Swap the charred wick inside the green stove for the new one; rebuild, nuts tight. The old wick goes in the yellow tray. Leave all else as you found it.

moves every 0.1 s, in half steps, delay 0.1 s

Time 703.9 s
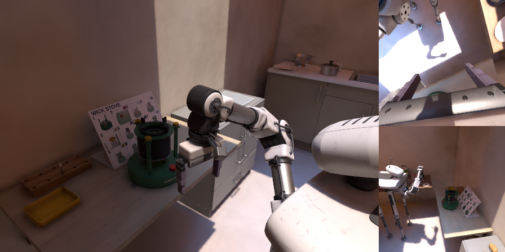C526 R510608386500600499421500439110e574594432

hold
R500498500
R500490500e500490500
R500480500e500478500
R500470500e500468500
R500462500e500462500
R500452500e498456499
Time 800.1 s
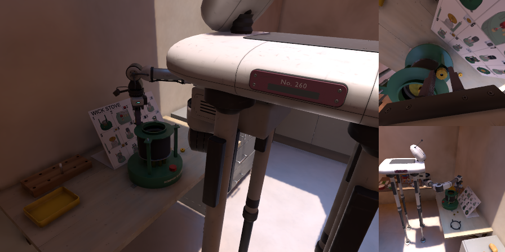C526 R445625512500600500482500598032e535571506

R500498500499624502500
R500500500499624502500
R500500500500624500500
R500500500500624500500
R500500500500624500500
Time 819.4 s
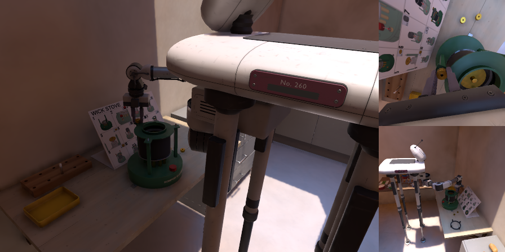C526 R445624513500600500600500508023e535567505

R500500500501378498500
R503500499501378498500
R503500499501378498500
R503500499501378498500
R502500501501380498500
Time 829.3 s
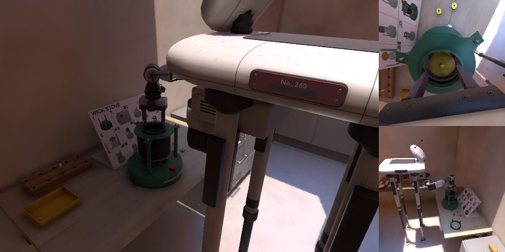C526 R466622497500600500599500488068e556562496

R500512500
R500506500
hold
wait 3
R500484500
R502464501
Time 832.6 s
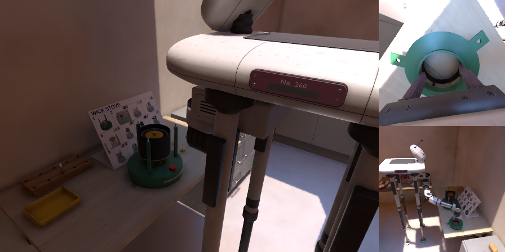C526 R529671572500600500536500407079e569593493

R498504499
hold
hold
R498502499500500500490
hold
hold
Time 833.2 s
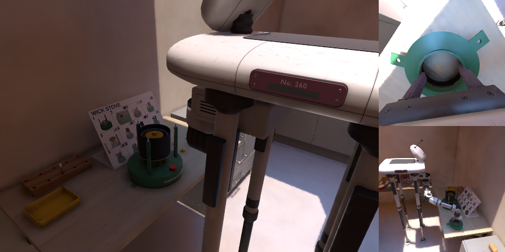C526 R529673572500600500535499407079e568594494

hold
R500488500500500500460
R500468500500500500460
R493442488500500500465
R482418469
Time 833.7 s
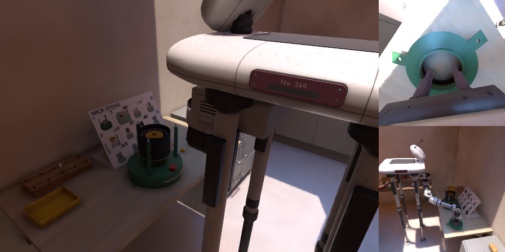C526 R528670572500600500536500407040e568593493

R467406443e533450474
R454406423
R447412412
R444416405
R440420400499492502500
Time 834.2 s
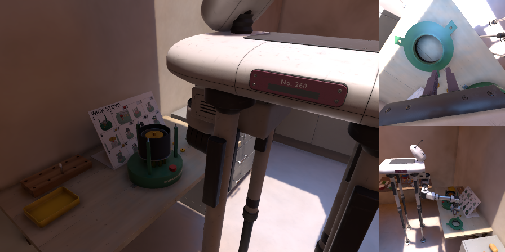C526 R519647557500600500535500407020e576579487

R440424397499478502500
R438428396498456499500
R438432394498434499500
R434436391497420501500e499480494
R434440391497416501500e493488503
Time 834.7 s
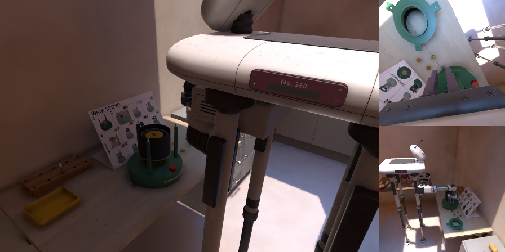C526 R504627530501600501561500421020e579567481

R433448390497418501500e486488510
R432456387498420499500e476488518
R440474397498434499500
R450498418497456501500
R467518448499478502500
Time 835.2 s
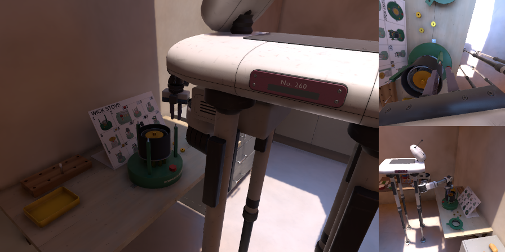C526 R488615502501600501598500478020e575563483

R483532475499492502500
R495530492
R498518499
hold
R500500500
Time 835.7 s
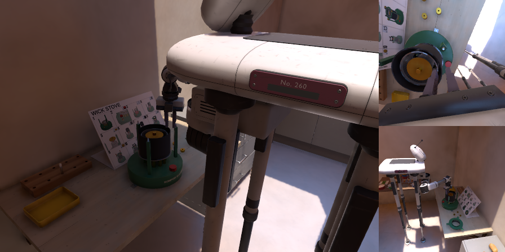C526 R483621495500600500599500488020e573565486

hold
hold
hold
R497522501
R497544501
R497550501
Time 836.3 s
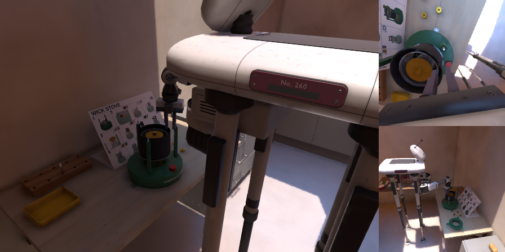C526 R483624495500600500599500488020e573566486

R500540500
R500522500
hold
R500500500
R500500500500498500480
hold
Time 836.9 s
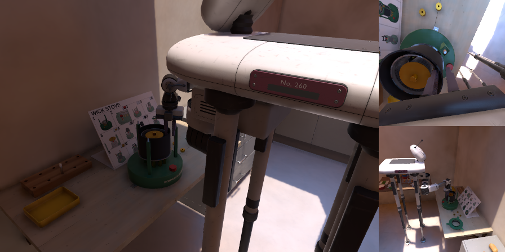C526 R483631495500600500599500488020e573569487

R500500500500500500500
hold
hold
hold
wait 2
R500478500
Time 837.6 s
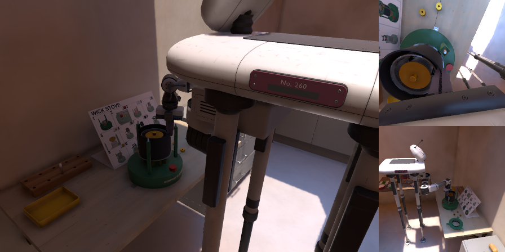C526 R483631495500600500599500488003e573569487

R500452500
R500420500
R500394500e497460491
R500376500
R496370500
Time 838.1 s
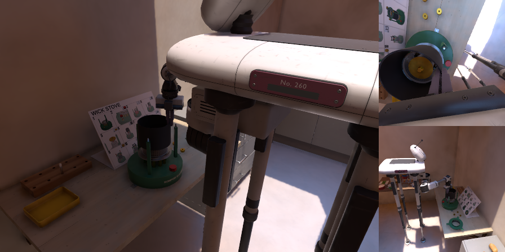C526 R483615495500600500599500488003e572563485

R482382498500496500500
R462402497500486500500e453462517
R427430496500470500500e422482547
R394456494500458500500e393488560
R372488492500450500500
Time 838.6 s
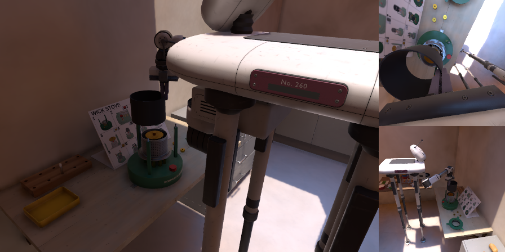C526 R475588495501600500600499499003e562552488

R367516493501446503500
R371544493501442503500
R380566494501442503500
R392586495501444503500
R404602493501444503500
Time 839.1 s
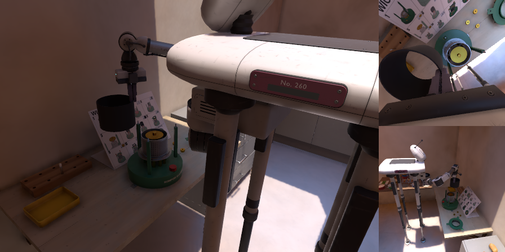C526 R442593493501600500588499547003e529554501

R421614497499444502500
R435622498499444502500
R448630500499444502500
R459634497501442503500
R472636499501446503500
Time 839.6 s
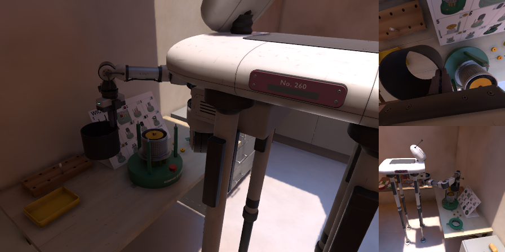C526 R422623491501600500555499584003e510571507

R482636498499452502500e485582509
R491620499499468502500
R497598501499484502500
R500566500499494502500
R501540498
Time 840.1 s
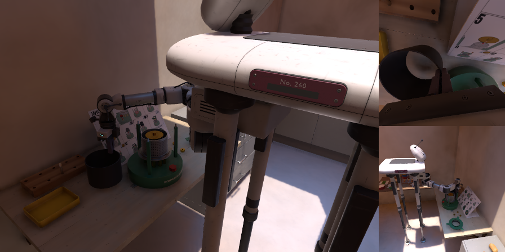C526 R418655491500600501523499597003e506588509

R500516500
R502506501
R502504501
hold
R500500500
hold
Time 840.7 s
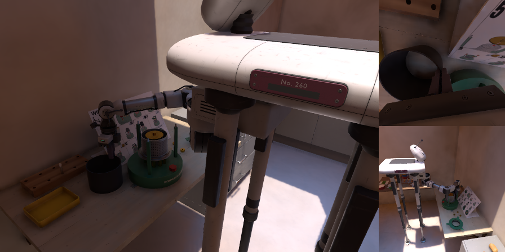C526 R418660491500600500522500598003e506591509

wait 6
R500500500500500500512
hold
hold
hold
hold
R500488500
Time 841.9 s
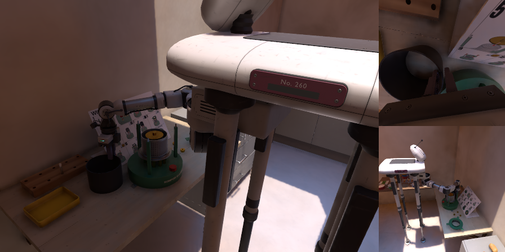C526 R418660491500600500522500598015e506591509

R500474500501500498496
R504448500501506498500
R507424500500516500500
R516400501499534502500
R528386501500552500500
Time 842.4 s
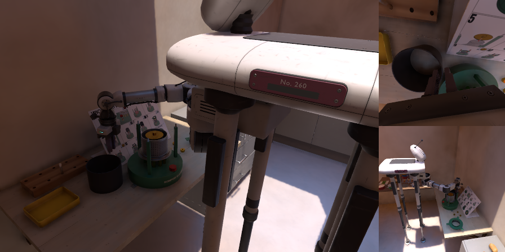C526 R419647491500600500529500596011e507585509

R546386503498564499500
R564396503498568499500
R587412506500568500500
R603426506500568500500
R614446507498568499500e612468477
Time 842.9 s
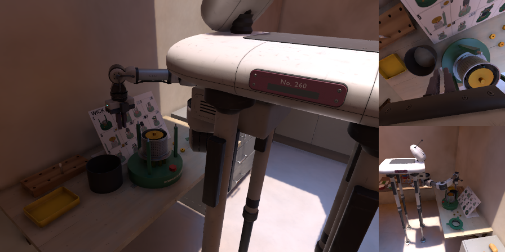C526 R435620492499600501577500564011e521569507

R621464508498568499500
R625484509498570499500
R627498510498570499500
R619512507498560499500
R606524509500546500500
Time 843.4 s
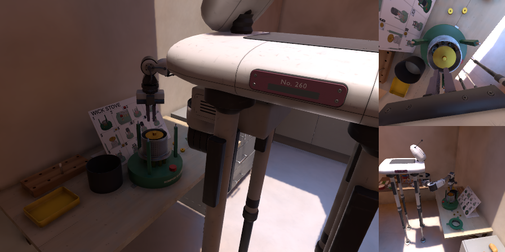C526 R466613494500600500600500506011e553563498

R577538506500530500500
R543550504498514499500
R516552501
R504546500
R500530500
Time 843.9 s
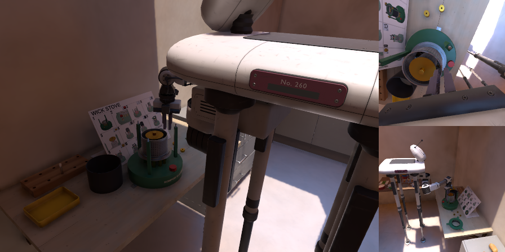C526 R480624495500600500599500488011e570568489

hold
hold
hold
hold
R499524502e498516506
R497544501e497524508
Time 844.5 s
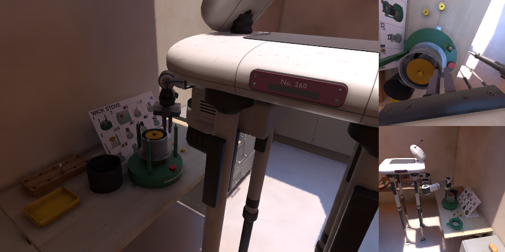C526 R480627495500600500599500488011e570569489

R497550501e497526508
R500538500e500520504
R500522500
R500508500
hold
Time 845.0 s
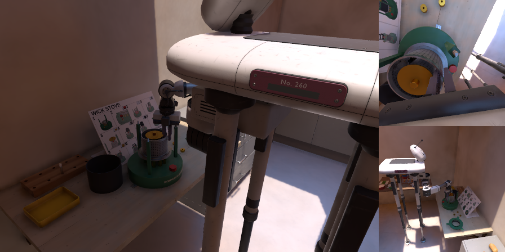C526 R480637495500600500599500488011e570575491

R500500500500500500489
hold
hold
hold
hold
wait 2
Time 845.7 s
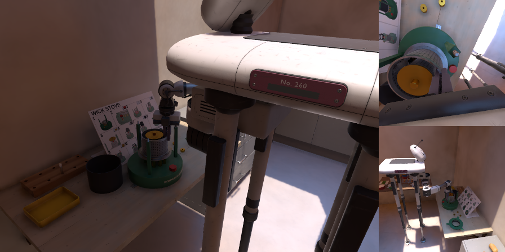C526 R480637495500600500599500488003e570575491

hold
R500478500
R500452500
R500420500
R500396500
R498378499
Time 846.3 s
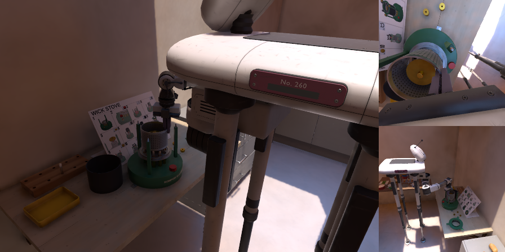C526 R480625495500600500599500488003e570570490

R497372498e489444488
R490386489500498500500e482452495
R478408474500494500500
R455438445500482500500
R433466419500472500500
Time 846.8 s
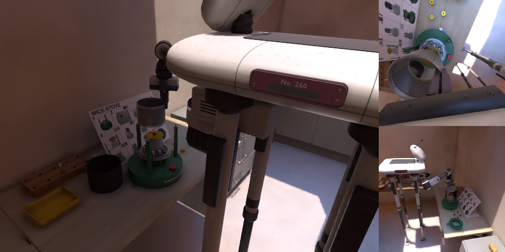C526 R477596492500600500600500492003e566557488

R419498403500466500500
R416524401500464500500e401488543
R418548402500462500500e386524560
R422566407499462502500e380534554
R427582413499462502500e385524538
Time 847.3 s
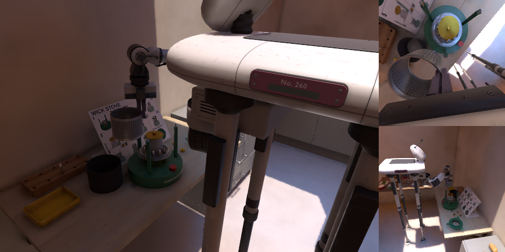C526 R456600467501600501597499524003e542552497

R435592420499464502500e390522527
R443604430499462502500e393532522
R450614442499462502500e401542517
R458622454499462502500e410554514
R465628461499462502500
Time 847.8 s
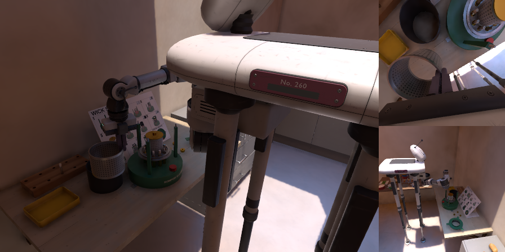C526 R441627448501600501584499555003e513559504

R475632472499464502500
R484632480499468502500
R492618490499478502500
R495596497
R499566502499496502500
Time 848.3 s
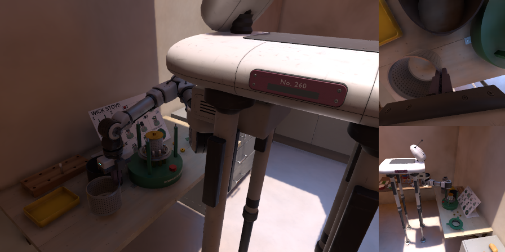C526 R436659442501600500567499575003e496576506

R500540500
R500518500
hold
hold
R500500500500500500500
hold
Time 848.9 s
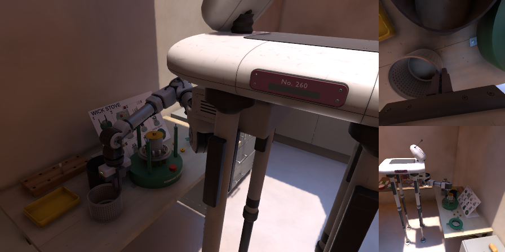C526 R436666442500600500566500575003e494581506

hold
hold
R500502500500500500510
R500502500500500500508
hold
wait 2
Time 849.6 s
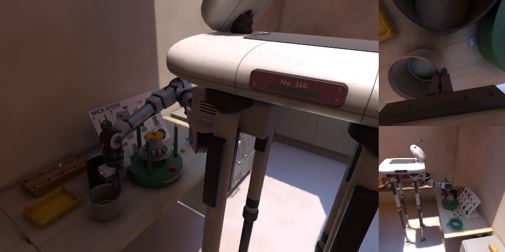C526 R436666442500600500566500575011e494581506

hold
R499492502
R500476500
R502456501500500500506
R502430504500498500500
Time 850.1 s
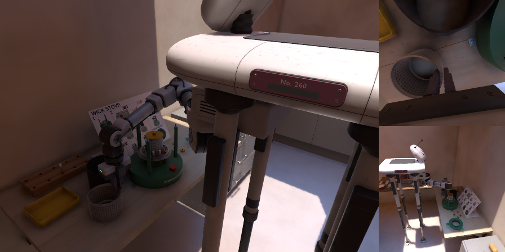C526 R436663442500600500566500575011e494579506

R502406511500492500500
R508390524500482500500
R512388541500476500500
R518394561501472498500e580464501
R521406578501472498500e584482502
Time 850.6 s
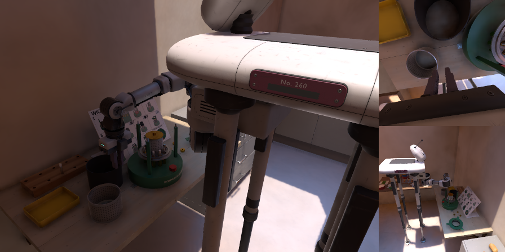C526 R438637449500600500555500583017e505566506

R525420594500472500500
R527432605500472500500
R530444612501472498500
R532458618501474498500
R532470620501474498500
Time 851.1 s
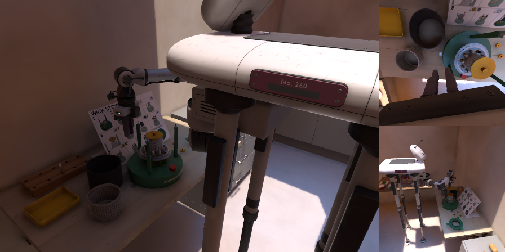C526 R445618475500600500532500595017e527565506

R530480612500476500500
R525492594500482500500
R518504568501490498500
R510518537
R503522514
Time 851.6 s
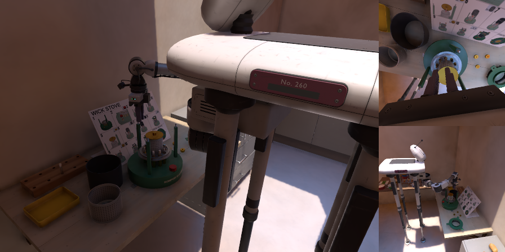C526 R451616499500600500517500599017e540569504

R501514503
hold
hold
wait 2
R506494509500516500500
R514488519500536500500
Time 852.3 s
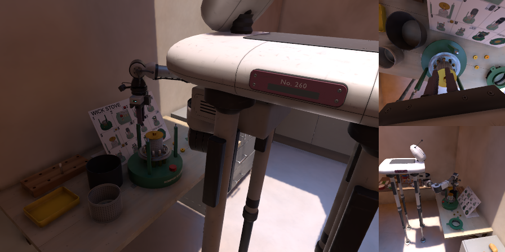C526 R451618500500600500517500599017e540570504

R521486530499560502500
R525490535501576503500
R524504532500582500500e526490488
R520526525500576500500
R512560515500552500500
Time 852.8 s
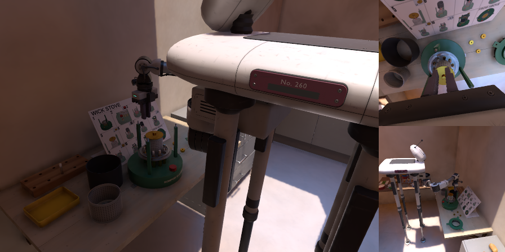C526 R456616507500600500565500576017e546567502

R506586506500524500500
R501596503
R499590502
R498568499500500500500
R500544500
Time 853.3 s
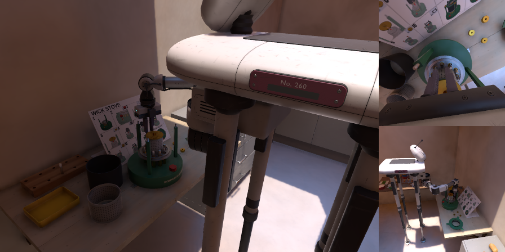C526 R458637509500600500582500558017e548575503

R500520500
hold
R500500500
hold
hold
R500516496
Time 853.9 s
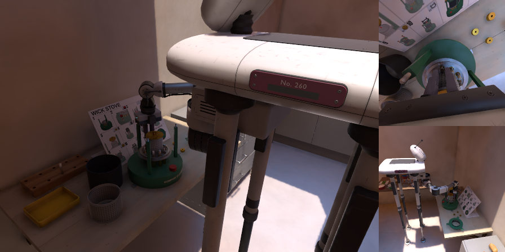C526 R458642509500600500582500558017e548578503

R502534494
R502538494
R501530498
R500516500
hold
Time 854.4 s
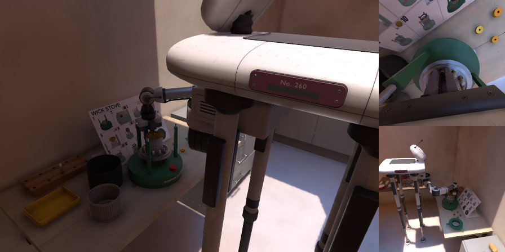C526 R458650508500600500582500557017e548581504

hold
R500500500500500500496
hold
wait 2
R500500500500500500497
hold
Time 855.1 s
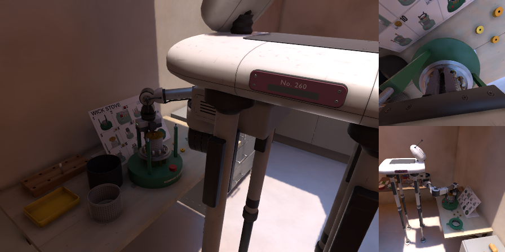C526 R458650508500600500582500557013e548581504

R500500500500500500497
hold
hold
hold
R500484500
R500466500
